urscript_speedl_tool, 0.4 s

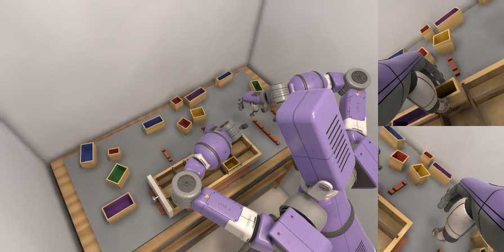R 272 919 742, 0 100 0, -69 0 73, 42, tips 12 23 124, 21 79 125, 4 80 125, -10 40 66. L 124 991 624, 9 99 -4, 59 -9 -80, 28, tips 14 -26 125, 23 -69 125, 4 -70 125, -10 -40 66. Base. Camera 1104, 0 81 58, 100 0 0

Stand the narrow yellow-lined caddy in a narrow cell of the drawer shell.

speedl(in_tool([0.000, 0.000, 0.000, 0.00, 0.00, 0.00]), a=5) # right
rq_move(144) # right
set_thumb([0.000, 0.000, 0.000]) # right
set_index([0.000, 0.000, 0.000]) # right
set_middle([0.000, 0.000, 0.000]) # right
set_ring([0.000, 0.000, 0.000]) # right
speedl(in_tool([0.001, 0.004, 0.023, 0.09, -0.05, 0.00]), a=5) # left
rq_move(220) # left
set_thumb([0.000, 0.000, 0.000]) # left
set_index([0.000, 0.000, 0.000]) # left
set_middle([0.000, 0.000, 0.000]) # left
set_ring([0.000, 0.000, 0.000]) # left
set_base([0.000, 0.000, 0.000])
